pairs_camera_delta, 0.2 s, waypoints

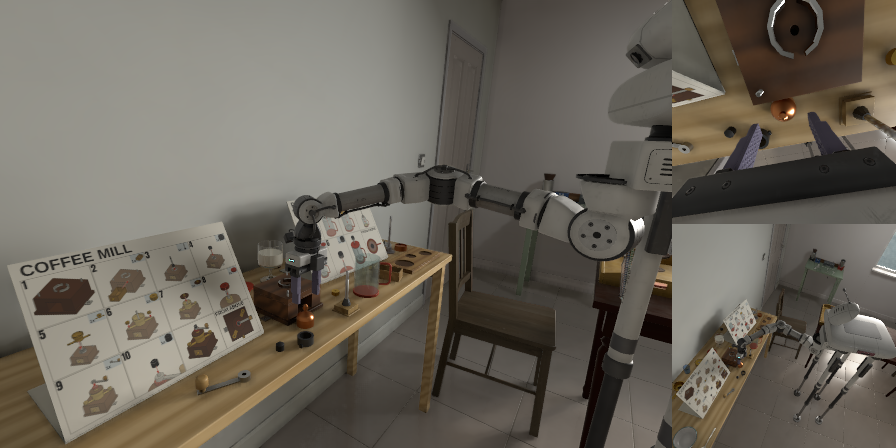R -77 182 927, -4 97 23, 60 -16 79, 65. Base. Camera 490, 3 -97 -24

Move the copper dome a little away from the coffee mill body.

position x=+0 y=+3 z=+1 rotation rx=-0.3 ry=+0.6 rz=-0.3 | base forward=+0 left=+0 turn_left=+0.0
